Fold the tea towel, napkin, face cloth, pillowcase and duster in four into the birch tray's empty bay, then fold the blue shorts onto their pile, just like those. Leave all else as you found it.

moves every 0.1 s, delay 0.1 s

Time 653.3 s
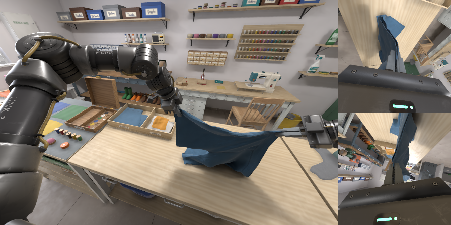C535 R615592333438559551475547415003e657547231 L516587360543588521527466590003e426519329

hold
hold
hold
hold
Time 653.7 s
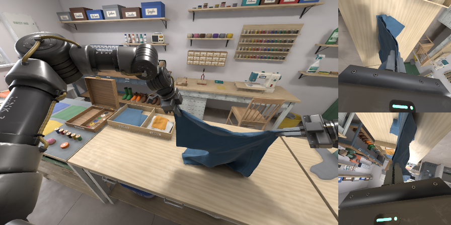C535 R615592333437559551475547415003e656547231 L515587360543588521527466590003e426519329

hold
hold
hold
hold
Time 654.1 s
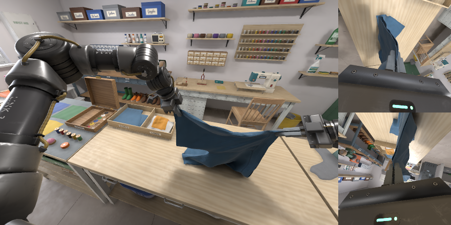C535 R615592333438559551475547415003e656547231 L515587360543588521527466590003e426519329

hold
hold
hold
hold
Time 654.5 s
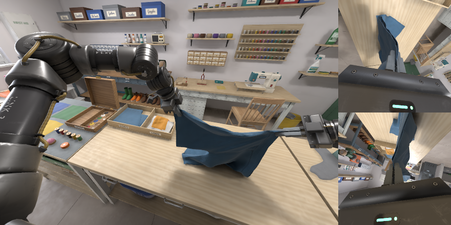C535 R615592333437559551475547415003e656547231 L515587360543588521527466590003e426519329

hold
hold
hold
hold
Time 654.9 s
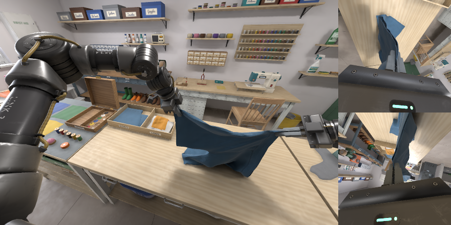C535 R615592333437559551475547415003e656547231 L515587360543588521527466590003e426519329

hold
hold
hold
hold
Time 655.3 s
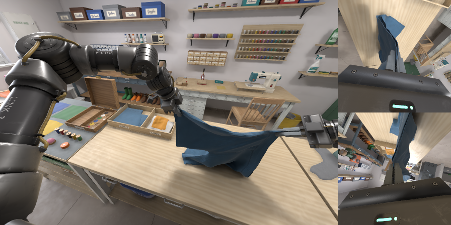C535 R615592333437559551475547415003e656547231 L515587360543588521527466590003e426519329

hold
hold
hold
R506496500500500499500 L505500498500499499500
R513493501500499498500 L511501497499499498500
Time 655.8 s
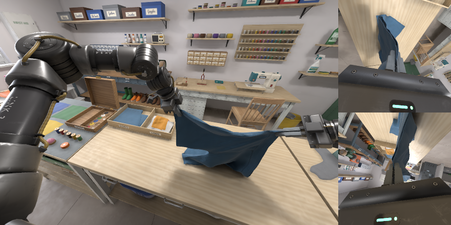C535 R615592333437559551475547415003e656547231 L515587360543588521527466590003e426519329

R518492501500499498500e497490504 L516502495499499498500
R518493502499499498500 L516501496499498497500
R517492501499499498500 L516501496
R515493500499499498500 L513502495500499498500
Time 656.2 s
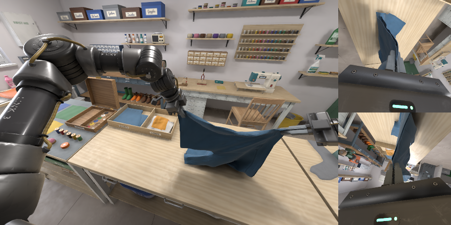C535 R621590333438561550477547415003e655544232 L521587359545587521524466591003e429520330

R507499493 L506503491
R498507485499500501500 L498505487500500500500
R492512479498501502500 L493506484500501501500
R491512479498501502500 L492506483500501502500
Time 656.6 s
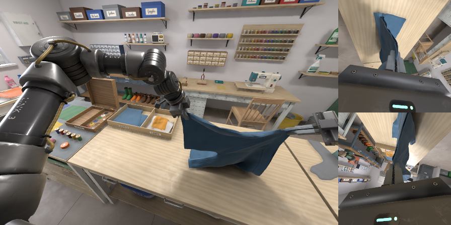C535 R624590331439562549479546414003e655543231 L524589355546586521522466591003e431521331

R492513479498501502500 L493506483500502502500
R492513480498501502500 L493507484e497496497
R492513480498501503500 L493507484500501502500e497496497
R492512480498501503500 L493507484500501502500e498497498
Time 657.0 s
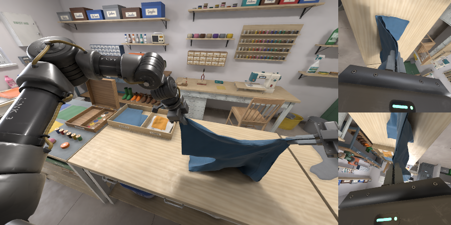C535 R621595323438562548476543413003e657548224 L521592349545587521525466591003e429521331

R492512479 L493507483500502502500
R492512479498501502500 L493507484
R492513480498501502500 L492507484500501502500
R491513480498501502500 L492507484500501502500
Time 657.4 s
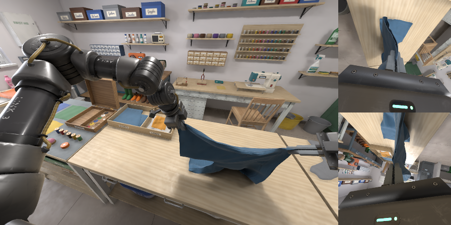C535 R618600315437561548474541413003e658552217 L518594343543588520527466590003e428520330

R492513480498501502500 L493507484501502502500
R492512480498501503500 L494507484
R492512480498501503500 L494506484500501502500
R492513480498501502500 L493506484500501502500
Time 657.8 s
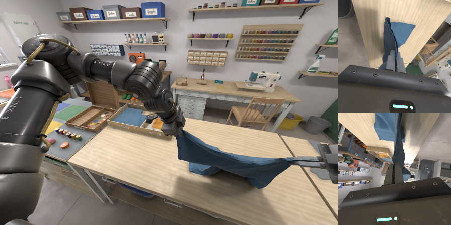C535 R614606306435560547470537412003e659558208 L515598336542589520529466589003e428520330

R492513480498501502500 L493507484500502502500
R492513480498501502500 L493507484500502502500
R493514481498501503500 L495508486499501502500
R494516483497501503500 L496509488498501503500
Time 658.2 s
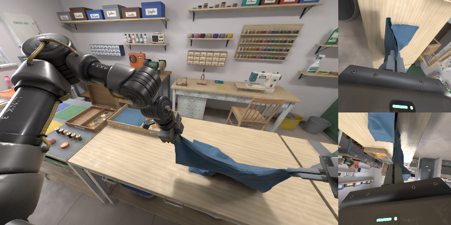C535 R611610300434559547468535412003e658561202 L513600330540590520532466589003e428519330

R495517484497501503500 L497510489497501503500
R496517485496501503500 L498510490496501503500
R495516485497501503500 L498510490496501503500e507500501
R495516484497501503500 L497510490497501503500
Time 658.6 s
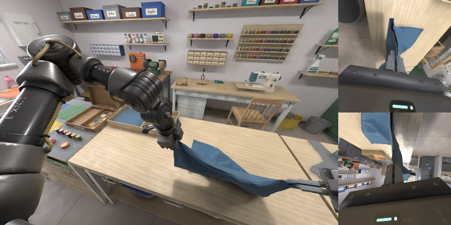C535 R609617293433558545466530411003e657564198 L512604326537592516534471589003e430520331

R495517484497501503500 L497510489497502503500
R495517484496501504500 L497510489497502504500
R495517485496501504500 L498510489496501504500
R495517485497501503500 L498510490496501503500
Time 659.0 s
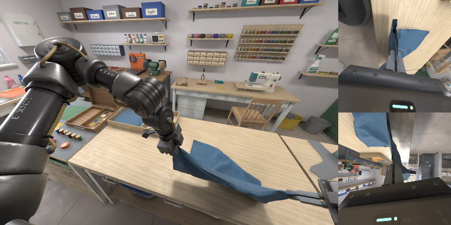C535 R607624287431557544463524410003e657566194 L511608322533594512537476590003e434521331

R494517486497501502500 L497510491497501503500
R493516487497501502500 L495509491498501503500
R493515487497501502500 L495509492498501503500
R493516487497501502500 L495509492497501503500
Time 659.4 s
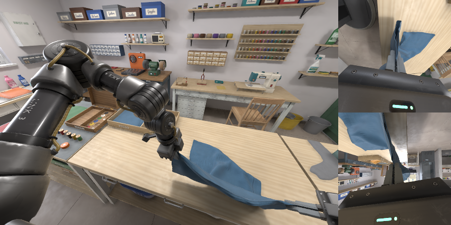C535 R604631282429556542461519410003e656567192 L510612318529596508539481590003e436523332

R493516488497501502500 L496509492497501503500
R493517488496501502500 L496509492497500503500
R493516488496501501500 L496510492497500503500
R492516487497501501500 L495510492497501503500
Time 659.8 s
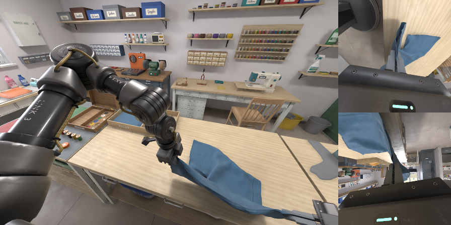C535 R601639276428556540459513410003e656567191 L508617315524597504540487591003e439526333

R492516488497501502500 L495509492497501503500
R493515488497501502500 L495508492498501503500
R496510493 L497505495
L499502498
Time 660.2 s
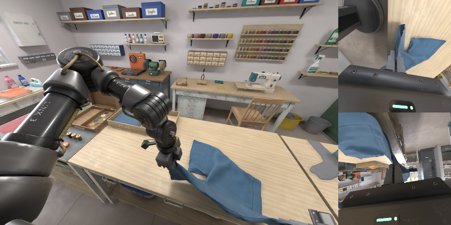C535 R599644272427556539458509410003e656567192 L506620312521598500541491591003e440527334

hold
hold
hold
hold
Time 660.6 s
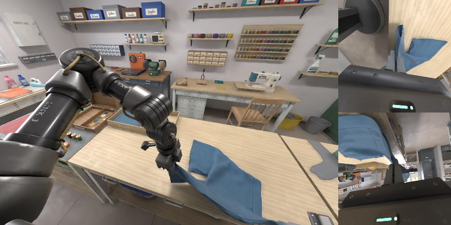C535 R598645271427556539458509410003e656567192 L506621311520598500542491590003e441527334

hold
hold
hold
hold
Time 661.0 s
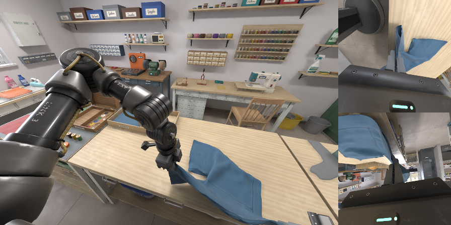C535 R598645271427556539458509410003e656567192 L506621311520598500542491590003e441527334

hold
hold
hold
hold
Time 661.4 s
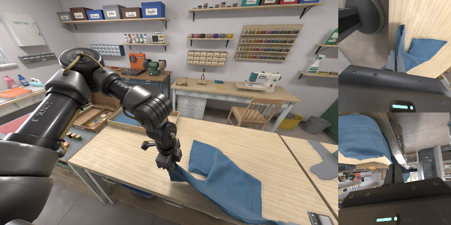C535 R598645271427556539458509410003e656567192 L506621311520598500542491590003e441527334

hold
hold
hold
hold
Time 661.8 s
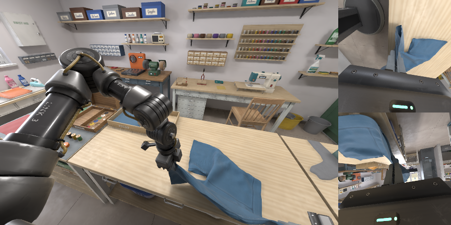C535 R598645271427556539458509410003e656567192 L506621311520598500542491590003e441527334

hold
hold
hold
hold
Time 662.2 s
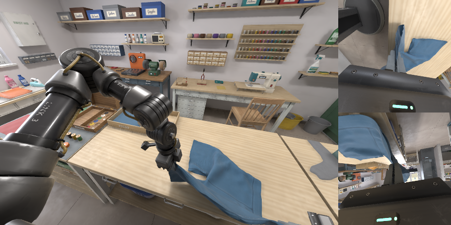C535 R598645271427556539458509410003e656567192 L506621311520598500542491590003e441527334

hold
hold
hold
hold
